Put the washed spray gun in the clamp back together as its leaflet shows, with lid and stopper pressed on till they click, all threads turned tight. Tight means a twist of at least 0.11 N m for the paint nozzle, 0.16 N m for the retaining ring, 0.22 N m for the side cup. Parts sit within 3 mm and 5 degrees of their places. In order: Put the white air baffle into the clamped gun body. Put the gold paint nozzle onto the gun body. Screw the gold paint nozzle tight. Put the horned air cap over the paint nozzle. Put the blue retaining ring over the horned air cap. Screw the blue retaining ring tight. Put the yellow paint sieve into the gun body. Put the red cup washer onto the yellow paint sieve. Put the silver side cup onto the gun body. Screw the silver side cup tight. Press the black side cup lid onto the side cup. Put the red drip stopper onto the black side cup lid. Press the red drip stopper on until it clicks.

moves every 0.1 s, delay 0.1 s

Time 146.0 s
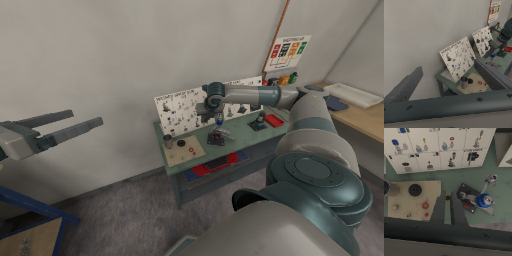C544 R518621401491590543598500520012e607563358 L413563334536528589593494464128e369616234

R560484555501514500500
R560494554502513500500
R555501550502511500500
R541509536
R525514522
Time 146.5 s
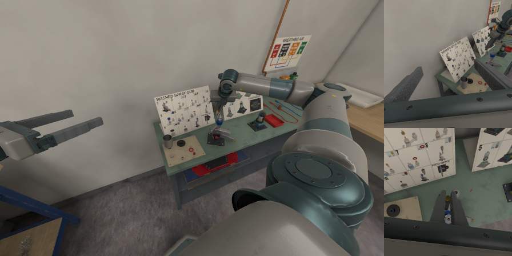C544 R539617422498589545600501502012e615558351 L413563334536528589593494464128e369616234

R511513509
hold
R501502500
hold
hold
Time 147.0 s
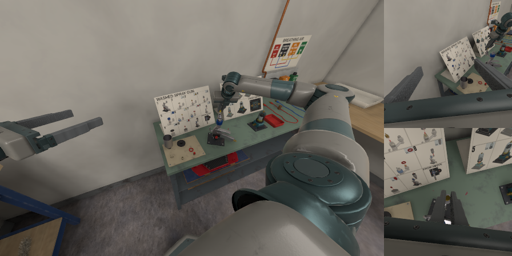C544 R544621426499589546600500500012e617558350 L413563334536528589593494465128e369616234

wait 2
R500500498
R500501498501500499500
hold
R500502498
R499502499
R499503499
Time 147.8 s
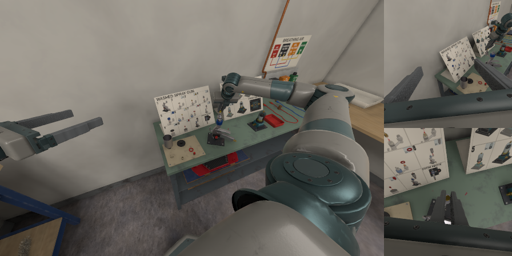C544 R544622426500589546600500500012e617559350 L413563334536528589593494464128e369616234

R500504499
R500505498
R500506498
R500507499
R499507499
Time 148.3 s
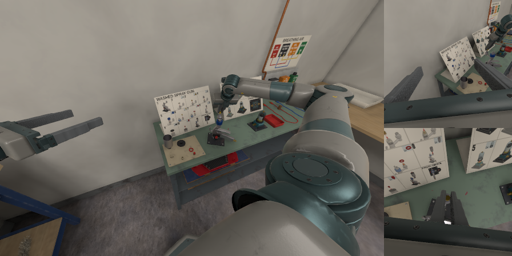C544 R544624426500589546600500500012e616559350 L413563334536528589593494464128e369616234

R500507499
R500507498
R500505498
hold
hold
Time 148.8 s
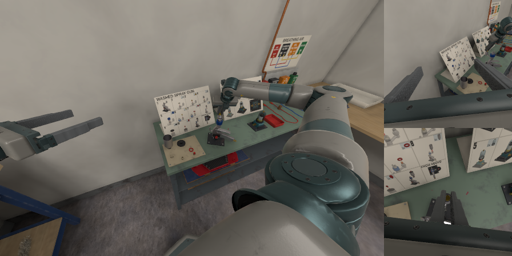C544 R544627426500589546600500500012e616560350 L413563334536528589593494464128e369616234

R500501499500500500514
R500500499
hold
hold
hold
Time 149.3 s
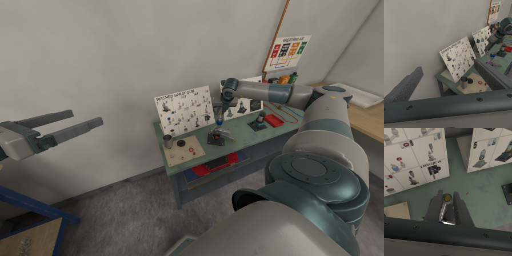C544 R544627426500589546600500500026e616560350 L413563334536528589593494464128e369616234

hold
hold
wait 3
R499491498500500500518
R498482497
R493468493
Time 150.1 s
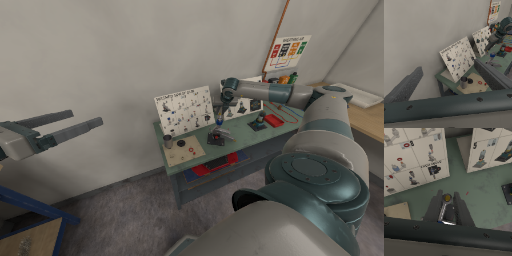C544 R544626426500589546600500500044e616559350 L413563334536528589593494464128e369616234

R486460486500498500500
R470465473500496500500
R455479460499493500500
R445498452499490500500e479508517
R442515450499488500500e477512518
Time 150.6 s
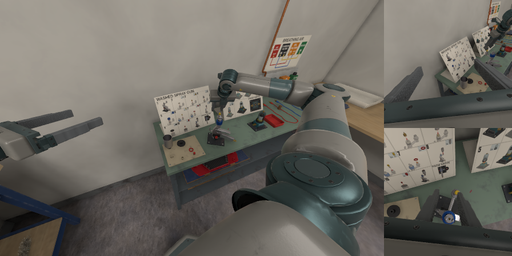C544 R533616416497589546600500506044e613559353 L413563334536528589593494465128e369616234

R444531452500487500500e475515518
R448543454500486500500
R452552457500486500500
R454556459500486501500
R455558460500486501500
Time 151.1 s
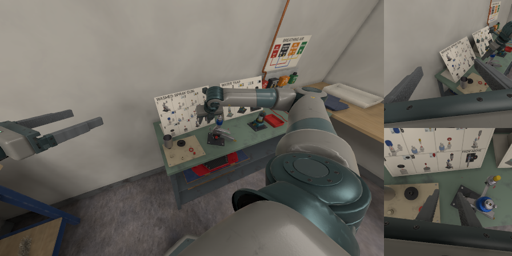C544 R515629401491589545598499522044e606564358 L413563334536528589593494465128e369616234

R456559460500487501500
R458558462500488501500
R462555466501490501500e468535509
R472547475
R483536484
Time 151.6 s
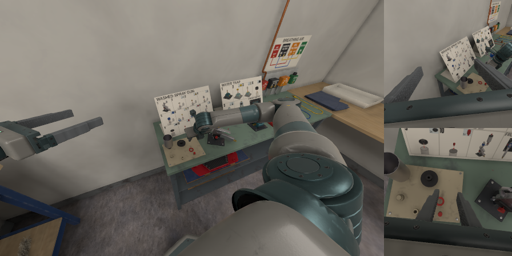C544 R498653387483588543593500537044e594580362 L413563334536528589593494465128e369616234

R492522491500498500500
hold
hold
R500500499
hold
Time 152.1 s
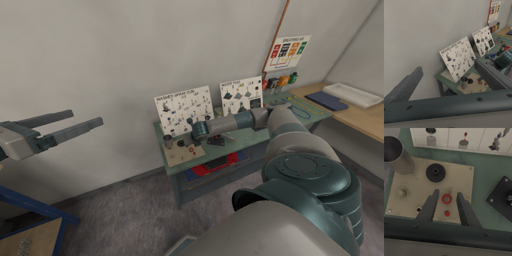C544 R496659385482588543592500539044e591583363 L413563334536528589593494464128e369616234

hold
R500504499
R500510499
R500518499501500501500
R500524499
R501525499
R501521499
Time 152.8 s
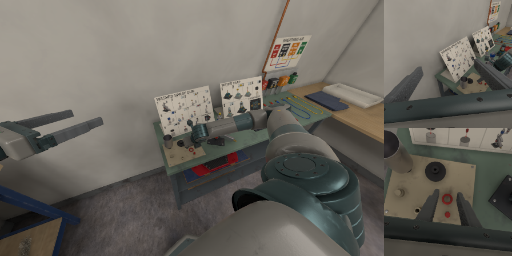C544 R496664385481588543592500539044e591586362 L413563334536528589593494464128e369616234

R501514499500500500500
hold
R500502499
hold
hold
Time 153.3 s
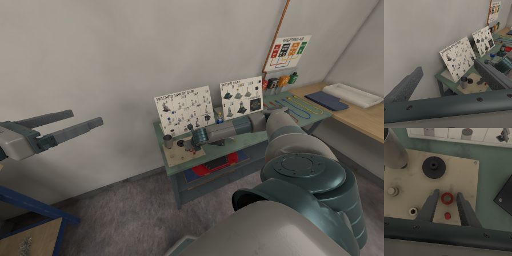C544 R496669385481588543592500539044e591588361 L413563334536528589593494465128e369616234

hold
R500499499500500500481
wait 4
R500499499500500500493
R500499499500500500504
hold
hold
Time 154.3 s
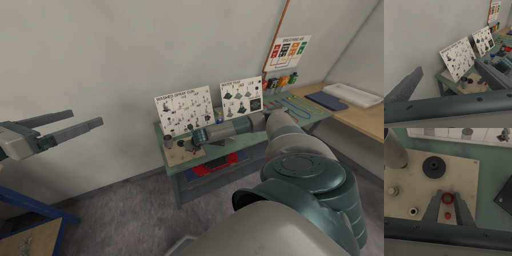C544 R496669385481588543592500539030e591588361 L413563334536528589593494464128e369616234

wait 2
R500492499
R502483500
R509467507500503500500
R518454514500505500500e515472501
R527444523500508500500e522464499
R534439528500509499500
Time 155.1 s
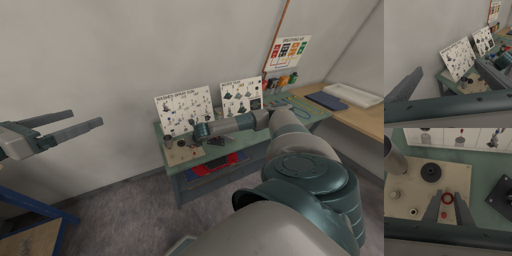C544 R499660387482588544593501536030e593584361 L413563334536528589593494464128e369616234

R538437531499511499500
R539436532499512499500
R540435532500513500500
R541436533500513500500
R543439534501513500500
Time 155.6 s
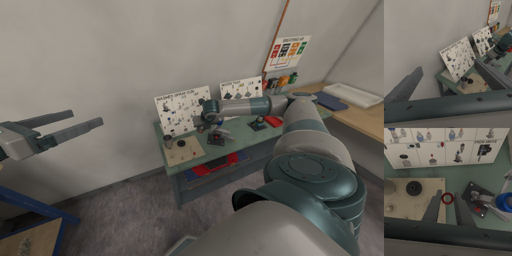C544 R515635401490589545598500520030e605568358 L413563334536528589593494464128e369616234

R546444538501513499500
R551456542501512499500
R555469546501511499500
R557484547501510500500
R553497544501509500500
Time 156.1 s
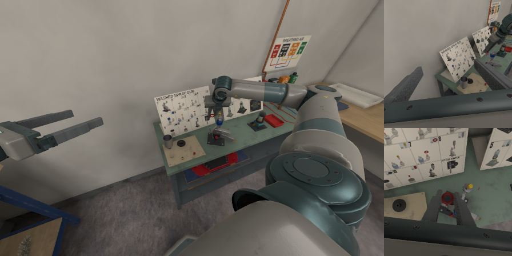C544 R531619416497589546600500507030e612561354 L413563334536528589593494464128e369616234

R540507532
R525513519
R511512508
hold
hold
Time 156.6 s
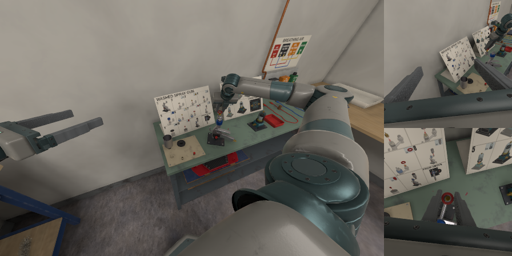C544 R544622426500588547600500500030e616559350 L413563334536528589593494465128e369616234

hold
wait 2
R500500499
R500501498
R500503498500500501500
R500505498
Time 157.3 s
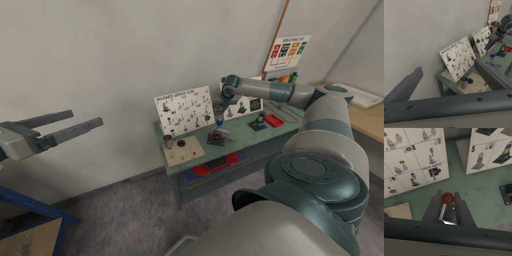C544 R544623426500588547600500500030e617559350 L413563334536528589593494465128e369616234

R500506499
R500507499
R500507499
R500506498
R500505498
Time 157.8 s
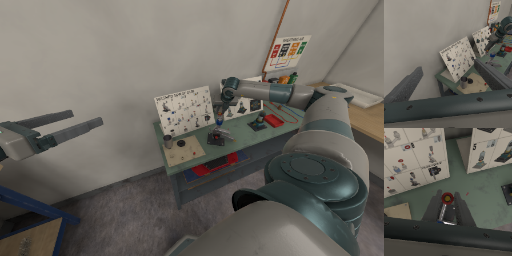C544 R544627426500588547600501500030e617560349 L413563334536528589593494464128e369616234

R500505498
R500505498
R500506499
R500506499
R500507499
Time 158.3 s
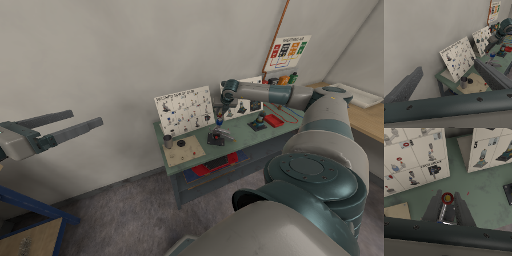C544 R544629426499588547600501500030e617560350 L413563334536528589593494464128e369616234

R500507498
hold
hold
hold
R500501499499500500514
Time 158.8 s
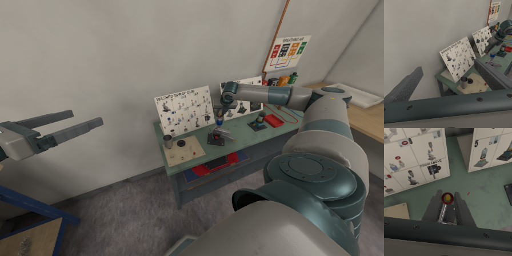C544 R544631426500588548600501500030e617561350 L413563334536528589593494465128e369616234

R500500499
hold
R499497498
hold
hold
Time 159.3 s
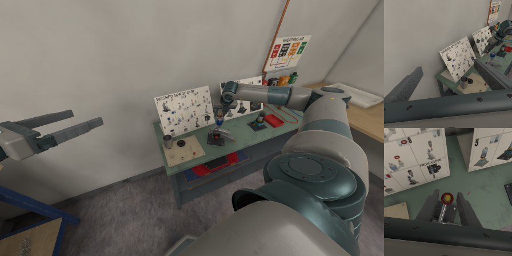C544 R544631426500588547600501500044e616561350 L413563334536528589593494464128e369616234

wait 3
R500498499
hold
hold
R500491499501500500520
R498483498500499499500
R489473494499496498500
R476469488497492496500e486498513
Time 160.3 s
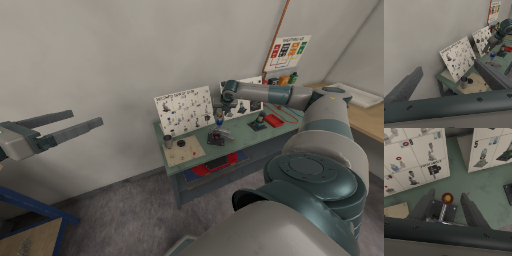C544 R543627426500588547600500501064e616560350 L413563334536528589593494464128e369616234

R456475480494485493500
R441484473492479490500
R430495468490472488500
R425501465489468487500
R424505464487464487500e437511537
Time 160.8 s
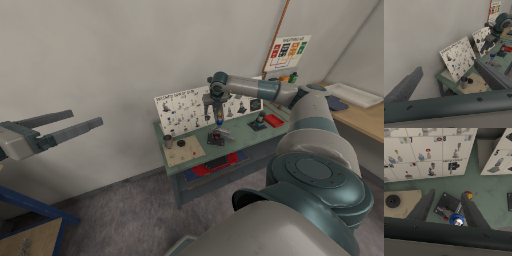C544 R523622417499593538595490528064e603563360 L413563334536528589593494465128e369616234

R424509463486462487500
R424512464486461488500
R424516464486460490500
R425519464486460492500
R426521464486460494500
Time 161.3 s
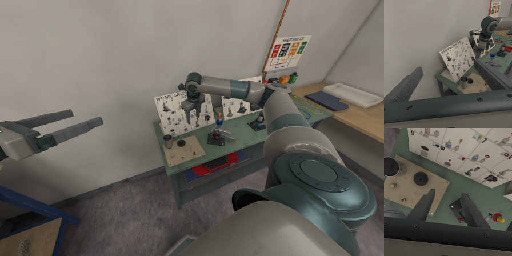C544 R497626405500598522571485569064e583566370 L413563334536528589593494465128e369616234

R426521464487462495500
R427522464488464497500
R430523466489468498500
R436524469491473499500
R453524477494482500500
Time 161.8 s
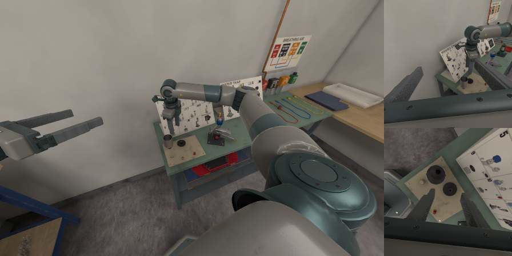C544 R470635392500600505529496595064e557572376 L413563334536528589593494465128e369616234

R471523485
R487516493
hold
hold
R500500499
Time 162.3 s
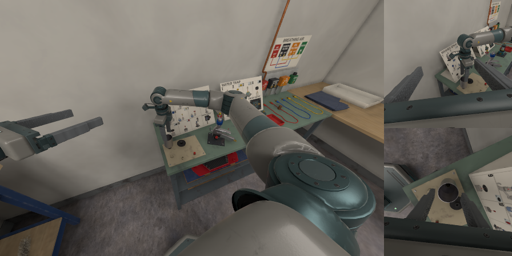C544 R460642388500600500518500598064e545577375 L413563334536528589593494464128e369616234

R500499499500500500500
hold
R501500499500500500505
R501503499
R501509499
R501516499
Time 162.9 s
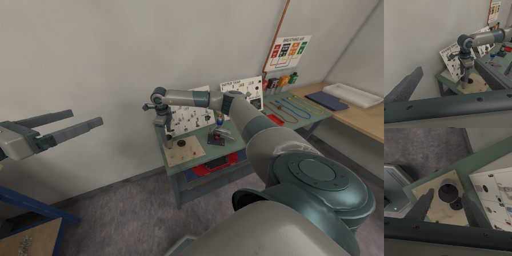C544 R460643388499600500518500598069e545577375 L413563334536528589593494464128e369616234

R501523499
R501528499
R501529499500500499500
R501526499
R501520499
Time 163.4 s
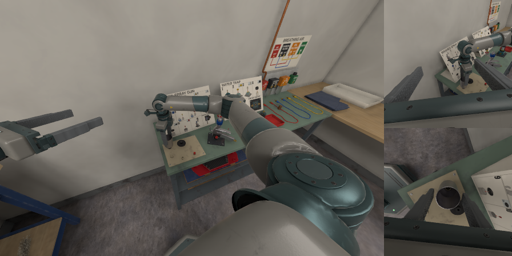C544 R460653388500600500518500598069e545582374 L413563334536528589593494465128e369616234

R501513499
hold
hold
hold
hold
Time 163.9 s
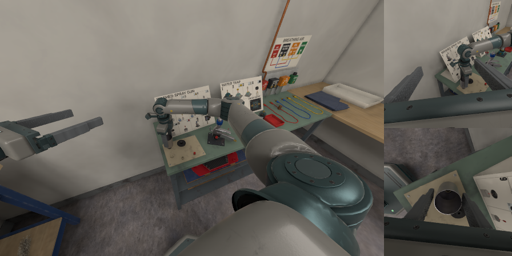C544 R460656388500600500518500598069e544583374 L413563334536528589593494464128e369616234

R500499499500500500460
R500499499500500500460
R500499499500500500460
R500499499500500501490
R501499499500500501490
R501499499500500500490
hold
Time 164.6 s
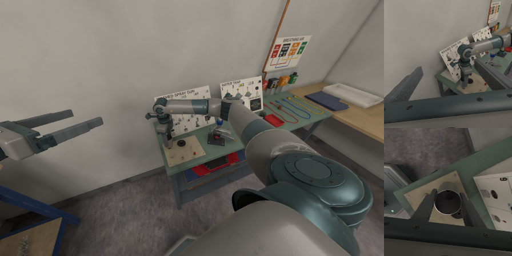C544 R460656388500600500518500598055e545583374 L413563334536528589593494464128e369616234

hold
R500499499500500500500
hold
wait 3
R500490499e498493502
R502479500500498500500
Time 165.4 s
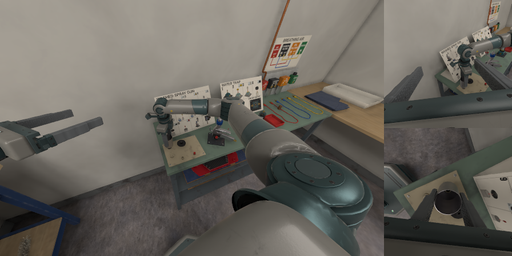C544 R460656388500600500518500598055e545583374 L413563334536528589593494464128e369616234

R512462504500492500500
R525450510500483500500
R542443517500472500500
R554441522499462500500
R562442525499454500500
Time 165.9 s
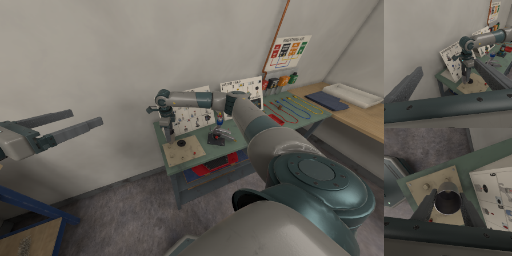C544 R466644390500600501504499600055e551576375 L413563334536528589593494464128e369616234

R565443526499448500500
R566443526499444500500
R566443527500442500500
R567445527500440500500
R569449528500439500500
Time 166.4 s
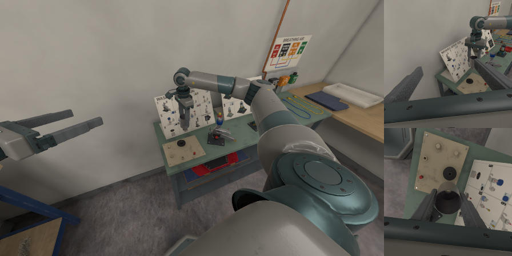C544 R490622401499600500442500581055e571563374 L413563334536528589593494464128e369616234

R573455529500440500500
R576464531500441499500
R579475532500444499500
R581484533500447500500
R580492532500453500500
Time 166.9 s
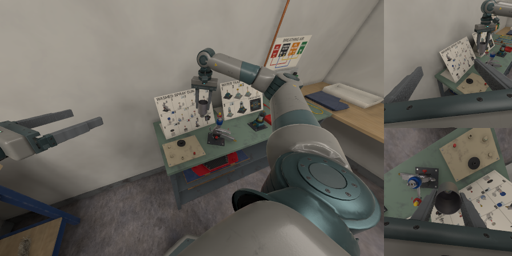C544 R517607412500600499401500517055e588556368 L413563334536528589593494464128e369616234

R575499530500460500500e530496484
R556508522501472499500e521498488
R536515514501483499500e513501492
R517514506e506502496
hold
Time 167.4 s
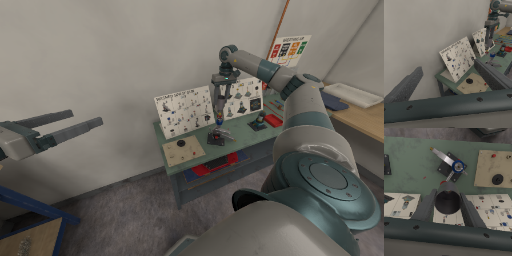C544 R542607423500600499405499469055e600555362 L413563334536528589593494464128e368616234

R502503499
hold
hold
hold
hold
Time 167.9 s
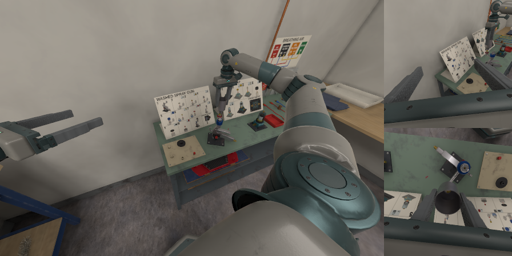C544 R544610424500600500406500466055e601555362 L413563334536528589593494465128e369616234

R500500499
R501501498501500501500
R501503498
R501504498
R500505498
R500506498
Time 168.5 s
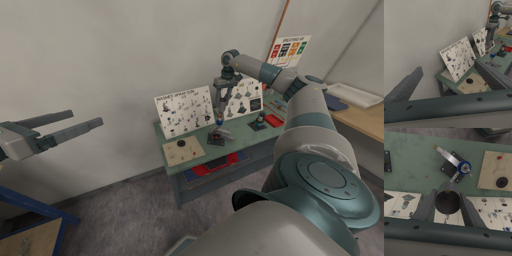C544 R544611424499600500406500466055e602556361 L413563334536528589593494464128e369616234

R500507498
R500507499
R500505499
R500504499
R499505498
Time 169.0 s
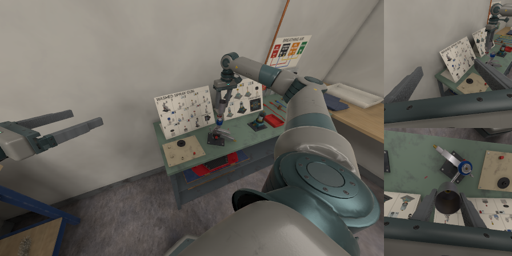C544 R544614424499600500406500466055e602556361 L413563334536528589593494464128e369616234

R500505498
R500504498
R500498498500500500500
hold
hold
hold
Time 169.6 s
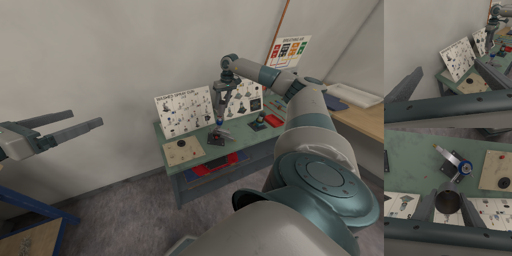C544 R544615424500600501406500466055e602557361 L413563334536528589593494464128e369616234

hold
hold
R501498498499522500500
R501498498499544500500
R500499498499563500500
R500499498499570500500
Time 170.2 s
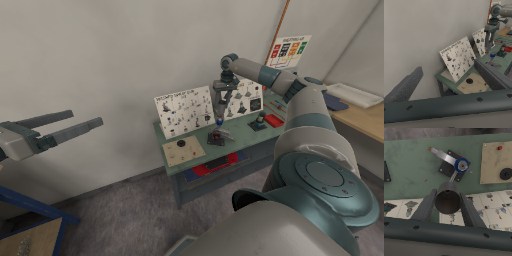C544 R544615424500600501401500489055e602557361 L413563334536528589593494464128e369616234

R500499498499573500500
R500499498499574501500
R499499498499574501500
R499499499499574501500
R499499499500574501500e499498501
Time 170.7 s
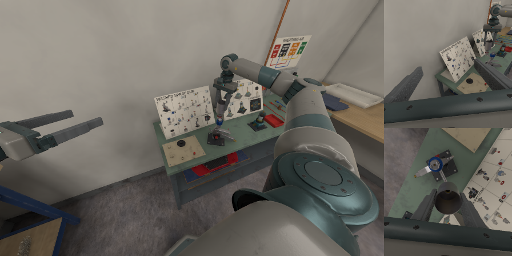C544 R544616424500600501441499581055e602558361 L413563334536528589593494464128e369616234

R499499499500575501500
R499499499500575501500
R499499499500575501500
R499499500500574501500
R500499500501574501500
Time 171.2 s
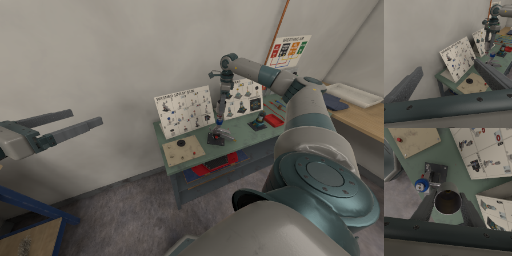C544 R544615424500600501534499594055e602557361 L413563334536528589593494464128e368616234

R500499500501574501500
R500499500501575501500
R500499500501575501500
R500499500501575501500
R500499500501575500500e498500501
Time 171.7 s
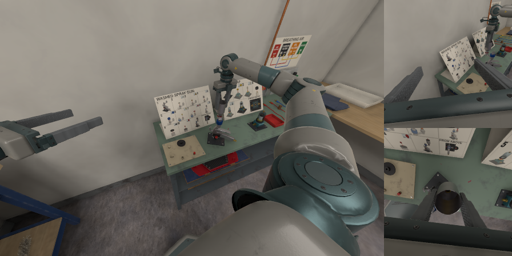C544 R544615424500600500594500533055e602558361 L413563334536528589593494464128e369616234

R500499500501574500500
R501500500501574500500
R501500500501574500500
R501500500501575500500
R501500500501575500500
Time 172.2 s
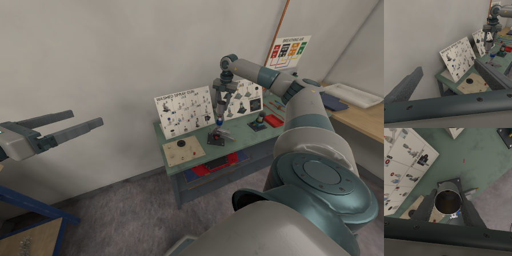C544 R544616424500600500575500433055e602559361 L413563334536528589593494464128e369616234

R501500500501575500500e498498502
R501500500500575500500
R501500500500575500500
R501500499500571499500
R501500499500553499500
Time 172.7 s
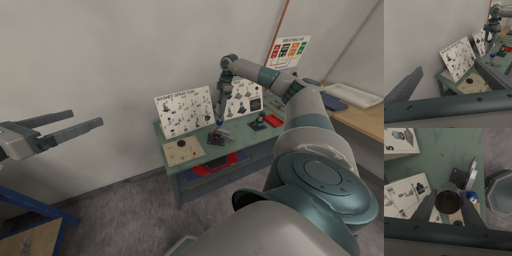C544 R544616424500600500486500401055e602558361 L413563334536528589593494464128e369616234

hold
hold
hold
hold
hold
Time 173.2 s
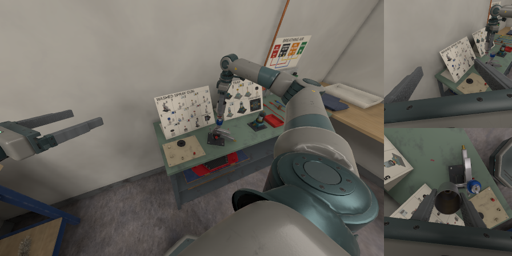C544 R544616424500600500460500408055e602558361 L413563334536528589593494464128e369616234

R500499499500500500500
hold
hold
hold
R500499499500499500512
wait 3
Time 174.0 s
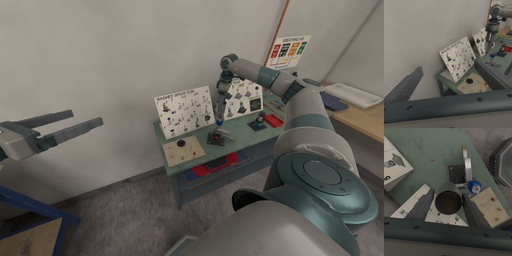C544 R544616424500600500460500408067e602558361 L413563334536528589593494464128e369616234

R500498498500499500500
R500498498500482500500
R501499499500460500500
R501499499500441500500
R500499499501430500500
R500499498501426500500
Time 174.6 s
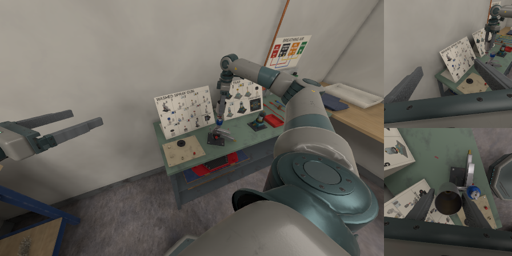C544 R544616424500600500489500401067e602558361 L413563334536528589593494465128e369616234

R500498498501424500500
R500498498500423500500
R500498498500423500500
R499499499500423500500e498498501
R499499499500423501500
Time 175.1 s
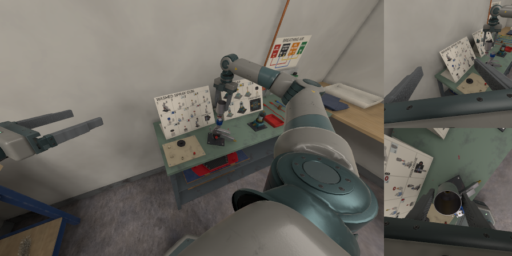C544 R544616424500600500577500436067e602559361 L413563334536528589593494464128e369616234

R500498499501423501500
R500498498500423501500
R500498498501424500500
R499498498500424500500
R499498498500423500500
